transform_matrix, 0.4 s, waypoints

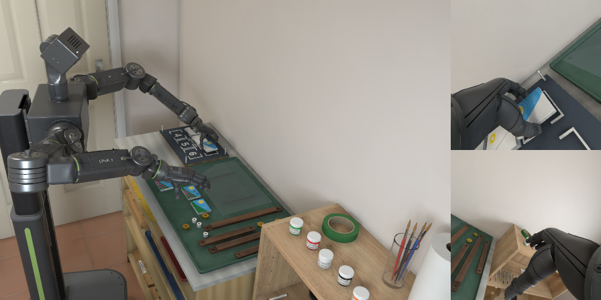R 462 -390 1157, 42 -4 -91, 90 -8 42, 81, tips 13 -10 103, 18 89 104, 3 90 105, -11 90 102, -24 88 86. L 640 325 882, 6 -4 -100, -96 -27 -5, 52, tips 13 -8 104, 20 -72 106, 6 -72 105, -8 -35 47, -18 -35 43. Base. Camera 296 -1507 2000, 19 83 -52, 98 -19 6
right matrix: 0.086 0.905 0.417 0.462 0.996 -0.078 -0.036 -0.390 0.000 0.418 -0.908 1.157; gripper: 0.081; thumb: 0.013 -0.010 0.103; index: 0.018 0.089 0.104; middle: 0.003 0.090 0.105; ring: -0.011 0.090 0.102; little: -0.024 0.088 0.086
left matrix: 0.269 -0.961 0.059 0.640 -0.962 -0.272 -0.038 0.325 0.053 -0.046 -0.998 0.882; gripper: 0.052; thumb: 0.013 -0.008 0.104; index: 0.020 -0.072 0.106; middle: 0.006 -0.072 0.105; ring: -0.008 -0.035 0.047; little: -0.018 -0.035 0.043
base: 0.000 0.000 0.000

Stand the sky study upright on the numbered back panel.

left matrix: 0.270 -0.962 0.049 0.642 -0.962 -0.272 -0.039 0.324 0.051 -0.037 -0.998 0.872; gripper: 0.037; thumb: 0.014 -0.019 0.104; index: 0.019 -0.065 0.106; middle: 0.006 -0.064 0.104; ring: -0.009 -0.035 0.047
